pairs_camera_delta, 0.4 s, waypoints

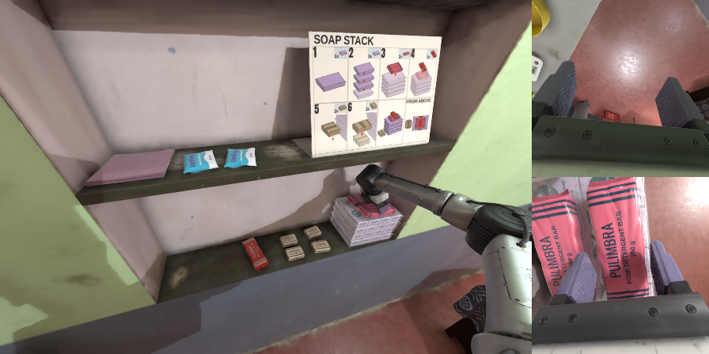R 470 116 752, 49 67 56, 22 53 -82, 64. L -506 317 75, 0 84 54, 74 -37 57, 94. Head -42 33. Camera 716, 0 -84 -54

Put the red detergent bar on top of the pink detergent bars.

R: position x=-59 y=+3 z=-22 rotation rx=-1.3 ry=-11.4 rz=-6.8 grip=+10 | L: position x=+0 y=+0 z=+1 rotation rx=+0.0 ry=+0.1 rz=+0.1
